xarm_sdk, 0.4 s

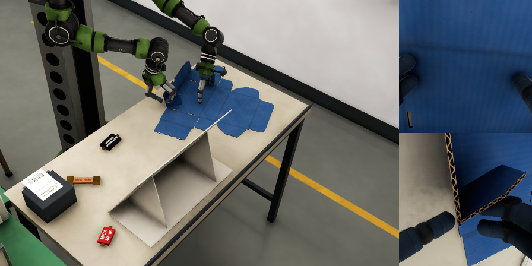R 384 -116 841, 41 0 -91, 91 1 41, 19, tips 0 -19 129, 12 17 131, -12 18 130. L 497 38 818, 1 1 -100, 1 -100 -1, 101, tips 0 60 145, 12 -59 146, -12 -58 146. Base. Camera 942 -1391 2012, -22 69 -69, 93 35 5
right.set_servo_cartesian([384.2, -115.8, 841.5, 155.6, 0.1, 90.4])
right.set_gripper_position(129)
right.move_thumb(0.0, -18.5, 129.3)
right.move_index(11.5, 17.3, 130.6)
right.move_middle(-11.5, 18.2, 130.3)
left.set_servo_cartesian([497.1, 38.4, 817.7, -179.6, -0.7, 0.7])
left.set_gripper_position(683)
left.move_thumb(0.0, 59.7, 145.1)
left.move_index(11.5, -59.2, 146.1)
left.move_middle(-11.5, -58.3, 145.7)
base.move(0.0, 0.0, 0.0)

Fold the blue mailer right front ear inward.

right.set_servo_cartesian([380.3, -98.5, 840.3, 155.7, -0.1, 90.5])
right.set_gripper_position(80)
right.move_thumb(0.0, -17.0, 129.5)
right.move_index(11.5, 15.8, 130.7)
right.move_middle(-11.5, 10.2, 130.3)
left.set_servo_cartesian([490.6, 41.0, 804.2, -179.5, 0.0, 0.5])
left.set_gripper_position(666)
left.move_thumb(0.0, 58.2, 145.7)
left.move_index(11.5, -56.6, 146.9)
left.move_middle(-11.5, -56.8, 146.5)
